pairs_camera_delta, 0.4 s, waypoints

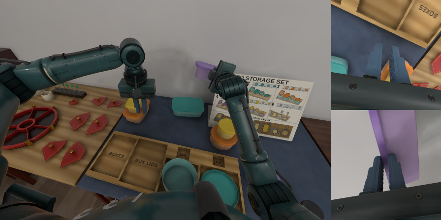R 214 -164 574, 10 -48 87, -25 84 49, 10. L -89 -1 499, 0 73 69, -100 -3 3, 13. Base. Head 15 43. Camera 594, 0 -73 -68

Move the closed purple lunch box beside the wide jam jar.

R: position x=+81 y=+72 z=-18 rotation rx=-0.4 ry=+3.4 rz=+12.5 grip=-10 | L: position x=+0 y=+0 z=+0 | base forward=+0 left=+0 turn_left=+0.0
